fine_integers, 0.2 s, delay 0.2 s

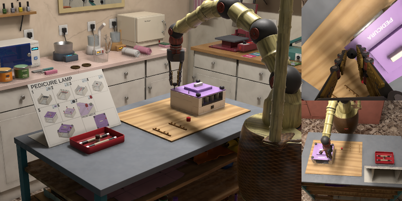R 742 -193 158, 1 0 -100, -74 -68 -1, 25. Base. Camera -692 1731 844, 61 -73 -31, -77 -64 0
74179,-19252,15794,-28754,12623,-174,2496,0,0,0

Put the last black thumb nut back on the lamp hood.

74122,-19222,15314,-28757,12627,-172,1910,-4,5,0
